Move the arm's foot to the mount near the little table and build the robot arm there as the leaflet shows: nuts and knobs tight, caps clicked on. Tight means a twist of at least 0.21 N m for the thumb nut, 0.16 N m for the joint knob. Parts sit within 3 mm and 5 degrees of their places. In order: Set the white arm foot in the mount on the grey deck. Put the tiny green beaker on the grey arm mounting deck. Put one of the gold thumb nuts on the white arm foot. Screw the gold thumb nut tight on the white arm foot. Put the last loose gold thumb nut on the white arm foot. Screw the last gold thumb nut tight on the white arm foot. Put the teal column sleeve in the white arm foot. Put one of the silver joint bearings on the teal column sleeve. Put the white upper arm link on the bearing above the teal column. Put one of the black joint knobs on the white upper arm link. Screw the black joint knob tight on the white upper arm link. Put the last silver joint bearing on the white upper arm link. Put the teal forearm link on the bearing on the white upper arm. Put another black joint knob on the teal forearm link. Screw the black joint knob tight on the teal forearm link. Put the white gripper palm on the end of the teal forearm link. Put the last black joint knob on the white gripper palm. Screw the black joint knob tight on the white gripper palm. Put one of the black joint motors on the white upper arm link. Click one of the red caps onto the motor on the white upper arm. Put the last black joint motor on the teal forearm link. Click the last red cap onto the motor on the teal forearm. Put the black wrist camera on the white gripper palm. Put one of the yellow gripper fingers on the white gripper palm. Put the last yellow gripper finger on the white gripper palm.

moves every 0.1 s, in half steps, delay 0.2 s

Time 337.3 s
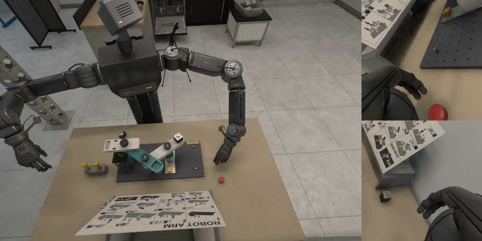C555 R361655311499600500554500416051t512508605i520571605m505570605r492534555l482532550e311634390 L547718338500600500560500580043t513488604i520433605m506433605r492466556l482467550e560636418

L504524502
L505538503
L503542504
L501534503
hold
L499506502500500500500
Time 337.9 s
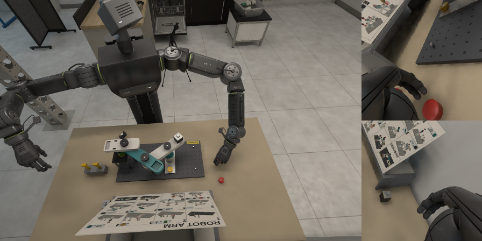C555 R361655311499600500554500416051t512508605i520571605m505570605r492534555l482532550e311634390 L548725338500600500560500580043t513488604i520433605m506433605r492466556l482467550e559640417

L499500502
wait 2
Lt500494500i500506500m500505500
Lt500489500i500511500m500511500
Lt500489500i500512500m500511500
Lt500496500i500502500m500501500
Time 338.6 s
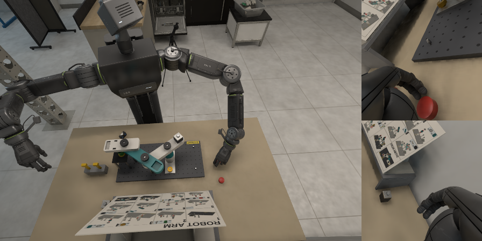C555 R361655311499600500554500416051t512508605i520571605m505570605r492534555l482532550e311634390 L548726338500600500560500580041t513487604i520434605m506434605r492466556l482467550e559641416

Lt501488497i499504498m500504498r500500498l500500498
Lt502478493i499509497m499508497
Lt502476491i498513496m499512496r500500497l501500498
Lt502478492l501500498
Lt502477492i498514496m500512496r500500498
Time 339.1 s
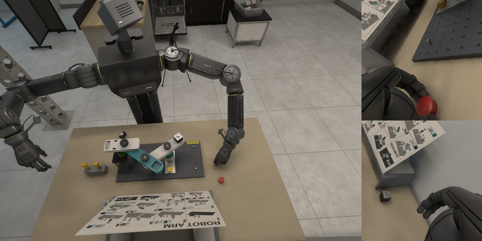C555 R361655311499600500554500416051t512508605i520571605m505570605r492534555l482532550e311634390 L548726338500600500560500580023t513477604i520442605m505441604r492466554l482467549e559641416

Lr500500498l500500498
Lr500500498l500500498
hold
Lr500500498l500499498
hold
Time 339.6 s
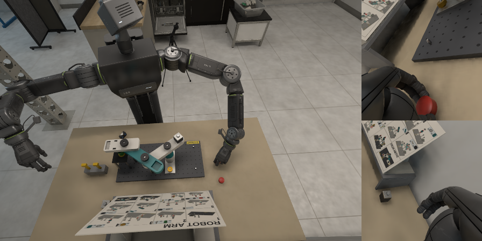C555 R361655311499600500554500416051t512508605i520571605m505570605r492534555l482532550e311634390 L548726338500600500560500580022t513477604i520443605m505442605r492466551l482467546e559641416

L499496502
L499480502r500499498l500499498
L499460502
L494436503500502500500
L486418506500504500500e511452517
L470402509500508500500r500499499
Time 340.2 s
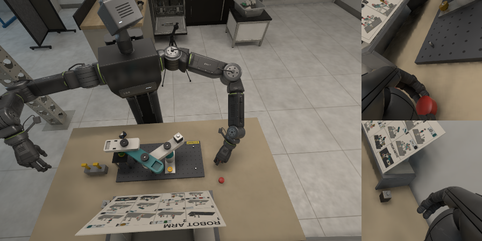C555 R361655311499600500554500416051t512508605i520571605m505570605r492534555l482532550e311634390 L548722338500600500560500580022t513477604i520443605m505442605r492465548l482465543e560640417

L455394512500512500500
R499500502 L439392517502516501500
L428392521502520501500
L418398522502524501500
L410404525502526501500
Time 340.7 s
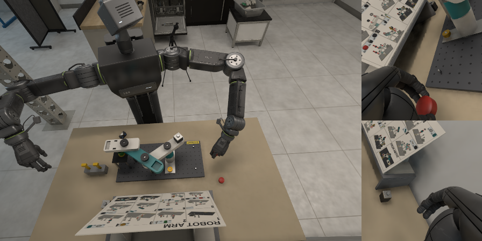C555 R361655311499600500554500416051t512508605i520571605m505570605r492534555l482532550e311634390 L539702340500600500566500575022t513477604i520443605m505442605r492464547l482465543e562629423

L403410525502526501500e499470502
L400416526501528503500e497464494
L395422528501528503500e493464483
L392428529501530503500e493470476
L392436529502530501500e493474471
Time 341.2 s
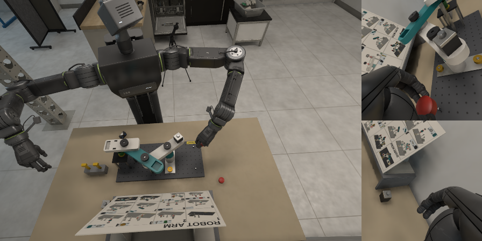C555 R361655311499600500554501416051t512508605i520571605m505570605r492534555l482532550e311634390 L518681345500600500580500560022t513477604i520443605m505442605r492464547l482465543e562621425

L396444529502530501500e488474462
L405458526500526500500e486476458
L417472524499522502500e485480460
L440496518501516503500
L465514511501510503500
